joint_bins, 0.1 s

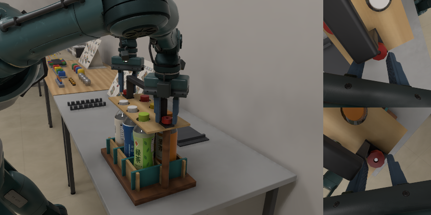R joints 119 47 -123 111 -76 70 7, 438 -206 989, 5 5 -100, 76 -65 0, 36. L joints 103 33 -104 101 -77 80 -65, 444 110 988, -4 -5 -100, -76 65 0, 36. Torso joints 404. Base. Camera 107 -806 1262, 44 83 -33, 89 -46 2

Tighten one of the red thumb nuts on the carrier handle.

124 129 133 125 129 132 82 99 130 130 126 132 127 125 173 98 128 128 128 128
